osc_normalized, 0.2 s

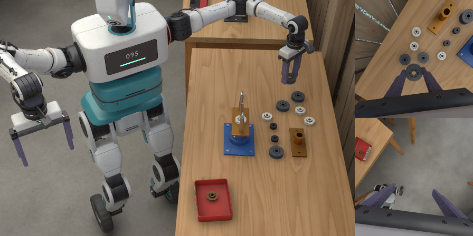R 472 -407 1193, 0 0 -100, 0 -100 0, 128. L 299 621 943, 1 1 -100, 23 -97 -1, 55. Camera 1532 -491 2301, -64 31 -70, 45 89 -2

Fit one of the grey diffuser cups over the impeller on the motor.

[0.000, 0.000, 0.000, 0.000, 0.000, 0.000, -1.00, 0.090, -0.238, 0.131, 0.000, 0.000, 0.000, 0.30]
